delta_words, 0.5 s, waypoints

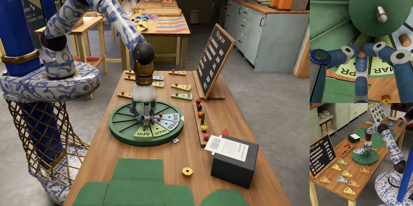R -39 477 694, -1 100 -10, 96 -2 -28, 7, tips 0 -11 146, 10 6 146, -10 6 146. Base. Camera 527, 0 50 87, 100 0 0

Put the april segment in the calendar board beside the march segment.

R down 3 away 4 tipaway 3 close 7t500513492i483491489m518490488 B500500500
